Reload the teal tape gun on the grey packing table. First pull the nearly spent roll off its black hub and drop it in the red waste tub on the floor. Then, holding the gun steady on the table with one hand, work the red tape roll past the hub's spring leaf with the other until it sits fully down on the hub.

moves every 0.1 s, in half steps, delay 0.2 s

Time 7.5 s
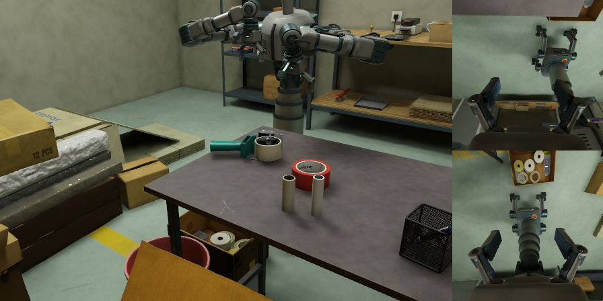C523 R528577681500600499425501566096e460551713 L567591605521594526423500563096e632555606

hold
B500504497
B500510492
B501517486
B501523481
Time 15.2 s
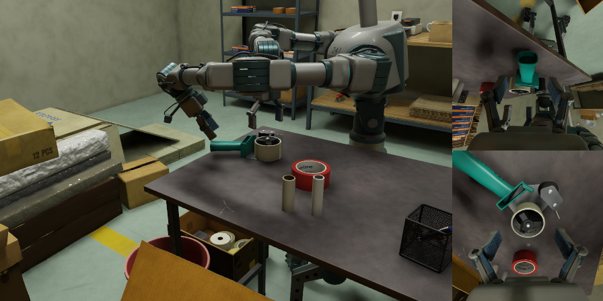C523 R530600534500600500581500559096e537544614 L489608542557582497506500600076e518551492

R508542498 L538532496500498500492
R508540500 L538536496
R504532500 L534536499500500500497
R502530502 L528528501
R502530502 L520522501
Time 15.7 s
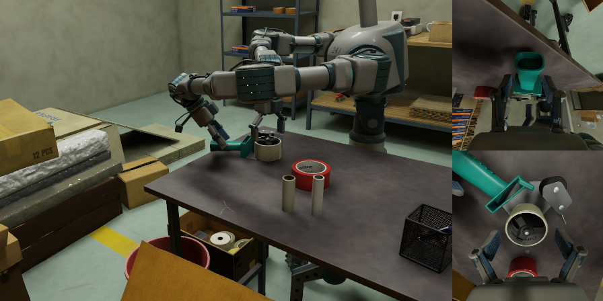C523 R532610533500600500580500560096e536550613 L498617541557582497506500600056e520555485

R502526502 L512510500
R504520502
hold
R502500502
hold
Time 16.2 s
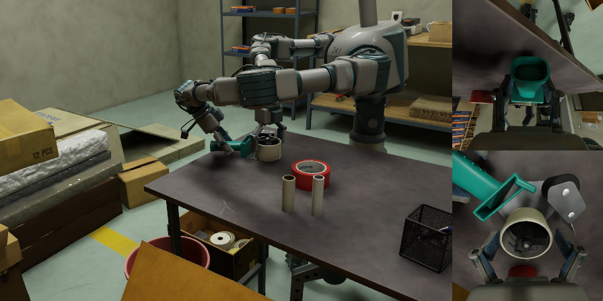C523 R532617533500600500580500560096e536553613 L501620541557582497506500600056e520557484

R502498502500500500484 L502498502500500500460
L502498502500500500460
L502496502500500500460
L502496502500500500460
L502496500500500500490
L502496500500500500490
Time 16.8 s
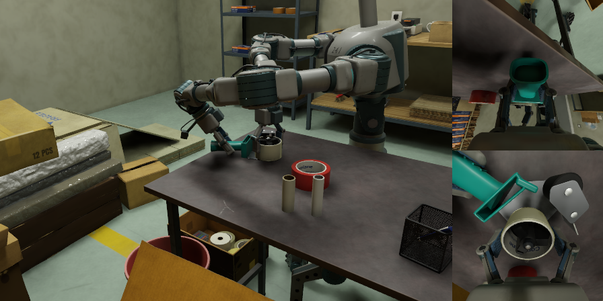C523 R532617533500600500580500560084e536553613 L501620541557582497505500600037e520557484

R502496502500500500495 L502496500500500500490
hold
hold
hold
hold
R502490502 L502498502500500504500
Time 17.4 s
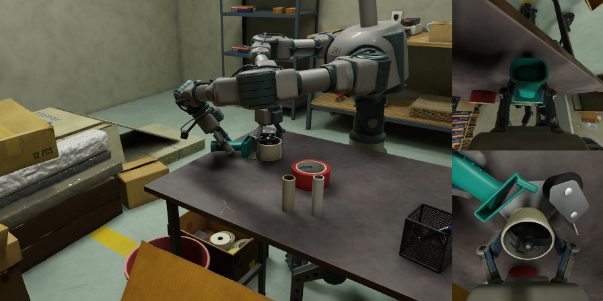C523 R532617533500600500580500560084e536553613 L501620541557582497505500600037e520557484

R502480502 L502498502500500506500
R502468500
R502462500
R502460502
R502456502
R502456502
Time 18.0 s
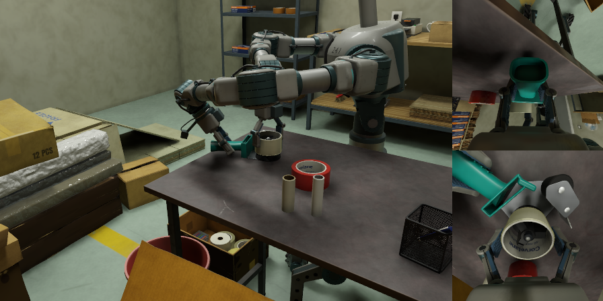C523 R532610533500600500580500560084e536550613 L501620541557582497505500600037e520557484

R502458502
R502458502
R502456500
R502464502
R502474502
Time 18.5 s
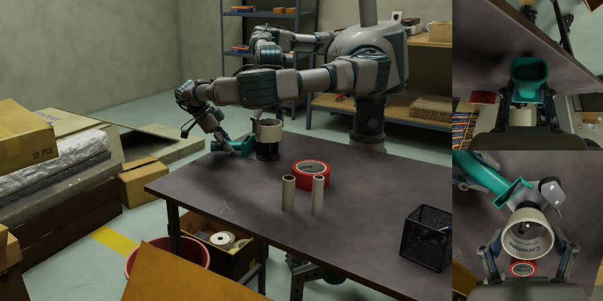C523 R532599533500600500580500560084e537544613 L501620541556583497505500600037e520557484

hold
hold
hold
R496490510500498502500 L502498502500500504525
R487480523500496502500 L502498502500500504527
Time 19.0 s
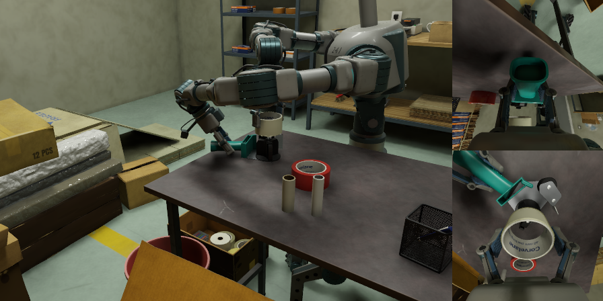C523 R532596533500600500580500560084e537543613 L501620541556583497505500600037e520557484

R470468541500494504500 L496490502
R456458558502492506500 L488474502500500502522e496486510
R447454574502490508500 L476452503e493476518
R445460584504488510500 L470434503498500502503
R444472590504486510500 L476418499501500514500
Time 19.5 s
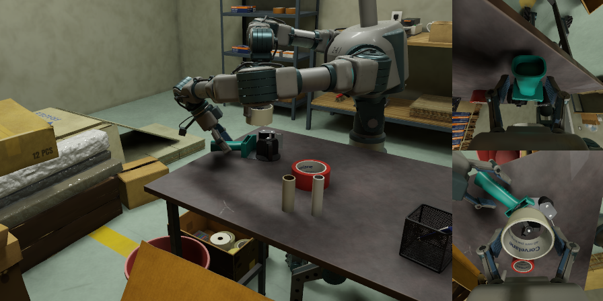C523 R522588545495600501576503565084e536538625 L498615542555583497505500600068e520553485

R442482594506486510500 L488406492503500530500
R444490594506486510500 L504398488506500540500
R446492594506486510500 L514398487506500544500e538442444
R446496596504488510500 L515400485506498546500e542444448
R446498598504488508500 L516400487506498546503e544450452
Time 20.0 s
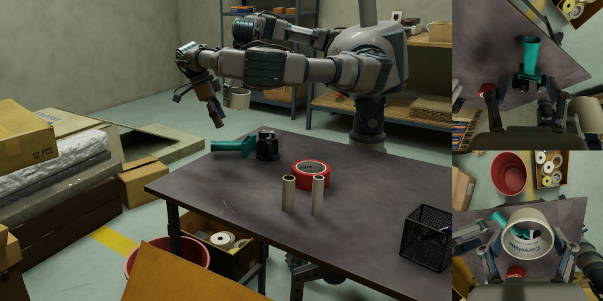C523 R506584570486599504566506575084e537536645 L495591539530595500505498600071e526540475

R450500600506488508500 L516400487506500544500
R452500600506488510500 L515400485506500544500
R454500600506486510500 L515398485506498544500
R456502602506486510500 L516398487504498544504
R458504604506488510500 L516398487504500544500
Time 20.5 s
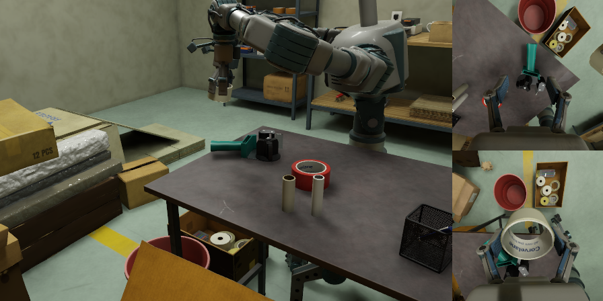C523 R491585596478597506556508583084e542538664 L499565535487599506505495600073e539529463

R460508604506490508500 L516400487506500544500e541474474
R464510604506490508500 L516406489506500542500
R466510605506490508500 L514416489504500538500
R468512607506488508500 L510440494503500526500
R470516607506488508500 L506462496503498516500
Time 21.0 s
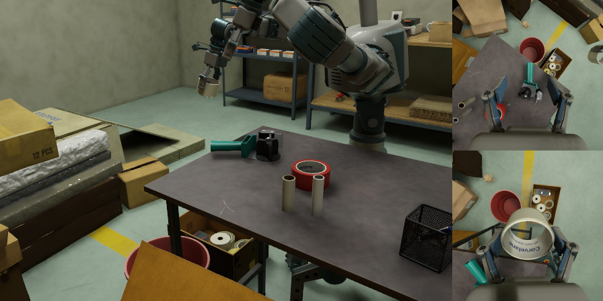C523 R480587624470595509546507589084e550542680 L502539532450586510507493599075e550523456

R472516605508488510500 L504482500
R474516605508488510500e534514541
R476518607508488510500e531514537 L502496502
R478518607508488510500e529516533
R480518601508488510500
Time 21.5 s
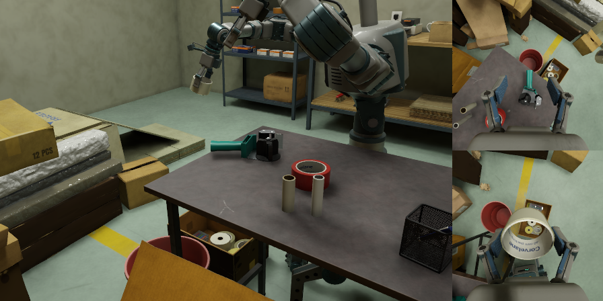C523 R471593653461592511535504594084e559546692 L503535531444582510507492599075e551522455

R482514589508490508500
R489512565506494506500
R494506540502496504500
R499500518
hold
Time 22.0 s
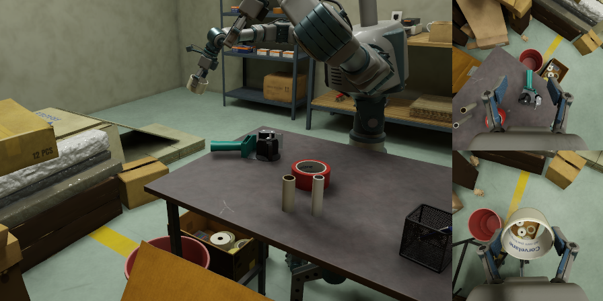C523 R466597673455589512527500596084e565549698 L503535531444582510507493599075e551522455

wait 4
R502496498
hold
R502498498
hold
hold
R502496500 B499499502
B497495509
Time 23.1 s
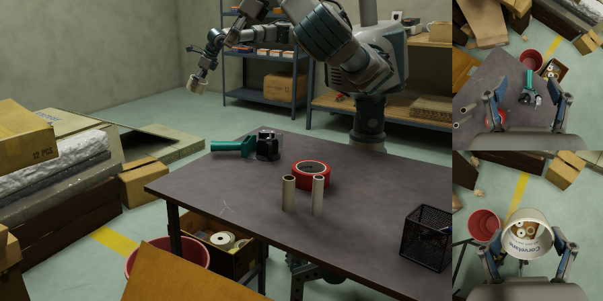C523 R466597673455589512527500596084e565549698 L503535531444582510507493599075e551522455

B495490520
B492484530
B489479540
R504498504500500502500 B487474549
B486470557
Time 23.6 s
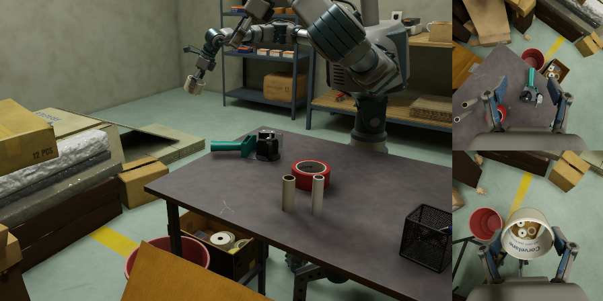C523 R463597666455589509520500598084e559550698 L509535527443582507500492600075e566522455

B484466564
B482463570
B481461575
B481459579
B481458580
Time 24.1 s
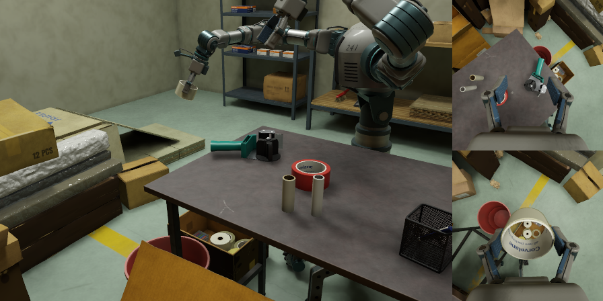C523 R456597643453588498497500600084e541550696 L533535518443582493477492597075e607522462

B481458580
B481458580
B481459577
B482462573
B483465568
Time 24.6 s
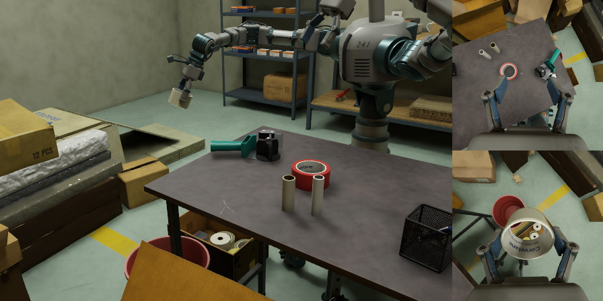C523 R455597612456588485467500595084e521550688 L566535515448582477449492586075e652522483

B484468561
B486472554
R501496501 B489476546
B491481536
B493487525
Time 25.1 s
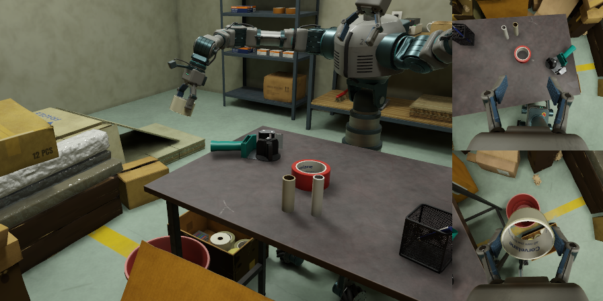C523 R461597588460588475446500584084e508549678 L591535520455582465431493572075e681522507

B496493515
hold
L505500496500500500500
hold
hold
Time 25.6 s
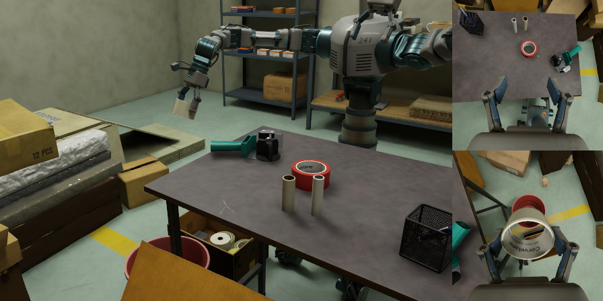C523 R463597582462588472441500581084e505549675 L597535523457582462426493567075e687522513

hold
hold
hold
hold
hold
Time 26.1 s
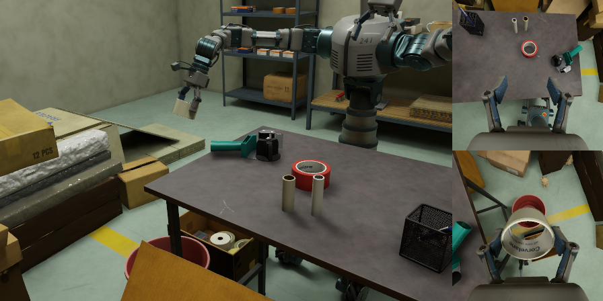C523 R463597582462588472441500581084e505549675 L597535522457582462426493567075e687522513

R501502502 L501502502e490510495
R501512502e496526493 L500512500e481530487
R501526502e493544492 L499524498e474548482
R500538500502500499500e492554494 L497536500502500499500e472560479
R500546500e489560493 L498544501e472566479
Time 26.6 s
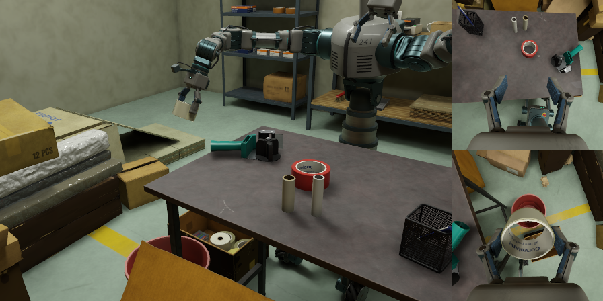C523 R463601582462588472441500581084e505554675 L597538522457582462426493567075e684528511

R501554502e489566496 L500552500e472572479
R503552500e489566496 L500552500e473572478
R503544500e490560495 L501546502e476562481
R501534502e490548495 L503534503e480548486
R503534503e490546495 L503532503500500497500e480546488
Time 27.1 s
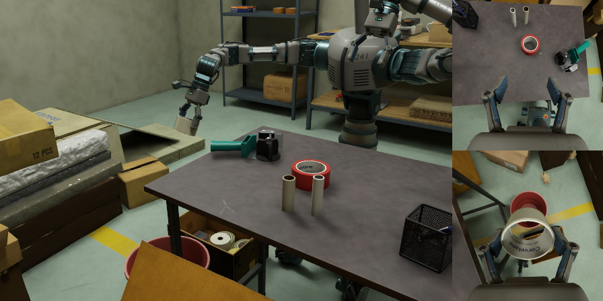C523 R463615581463589473441500581084e502571675 L596552522458583463426493567075e678546506

R503536503502500499500e489550493 L501534502e478550487
R500542500e489558493 L500542500e476558484
R502538499e489556493 L500540500e477558485
R501538502e489556496 L501538502e477556485
R501538502e489556496 L501538504e477556485
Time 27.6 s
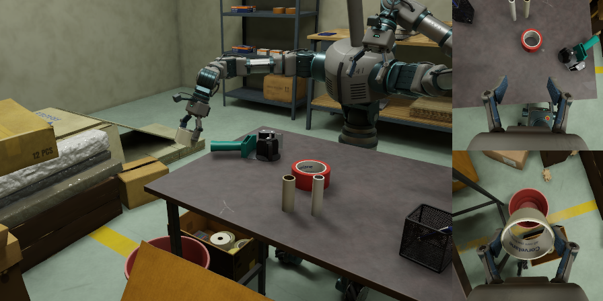C523 R463627581463589473441500581084e499584675 L596563521459583463426493567075e673559502

R501538502e489556496 L500540503e477556485
R503536500e488556495 L501538502e477554485
R501538502e488560495 L504540502500500500500e480554486
R501540502e488562495 L503542503e487550488
R501536502e488560495 L501540502e491544489
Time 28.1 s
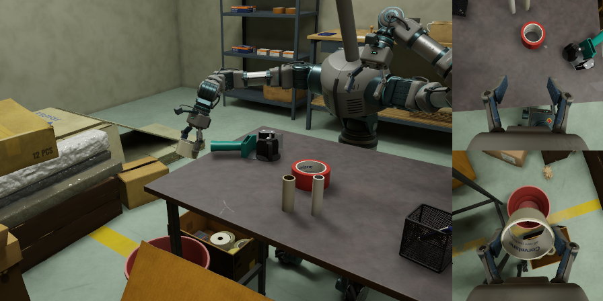C523 R463638582463589473441500581084e496599676 L597574522458583463426493567075e668573499

R503532500498500501500e488560495 L504534502e492542491
R503528500e489560493 L505530503498500501500e489540491
R501518502498500501500e491552492 L504522505e489534491
Re493534492 L504510505498500501500e493520495
R501496502498500501500 L505500506
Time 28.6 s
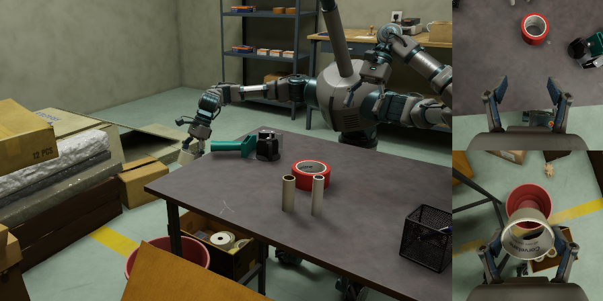C523 R463647582463589472441500581084e493614676 L597584522458582462426493567075e666583496

R501494502 L505496503
hold
hold
hold
R499510498
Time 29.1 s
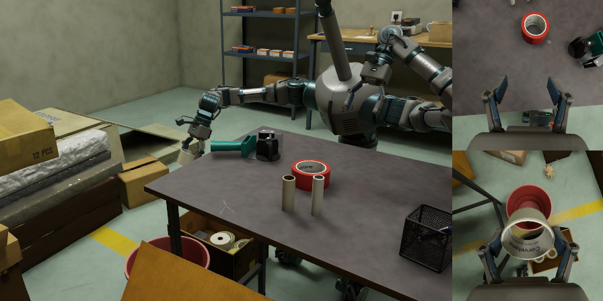C523 R463647582462588472441500581084e493615676 L597584522458582462426493567075e666583496

R495524497498500501500
R488550492
R484572490498500504500
R478588487
R475594487497500505500
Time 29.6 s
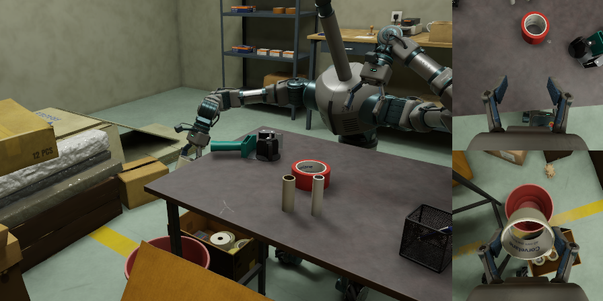C523 R460657580461588471441500581084e493620675 L597584522458582462426493567075e666583496

R475596487
R475598487497502505500
R475598487497502505500
R478600487497500505500
R480600488497500505500
